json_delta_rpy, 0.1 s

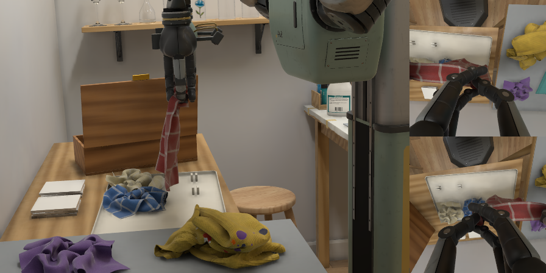R 390 -21 304, 2 2 -100, 17 98 2, 0, tips 0 -4 143, 23 -8 143, 0 12 149, -23 -8 143. L 423 132 301, -1 -2 -100, 17 98 -2, 0, tips 0 -2 142, 23 8 143, 0 -18 147, -23 2 143. Base. Camera 666 1471 511, -21 -95 -22, -97 22 -5

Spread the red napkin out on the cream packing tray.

{"left": {"position": {"x": -0.1, "y": 0.0, "z": 0.4}}}
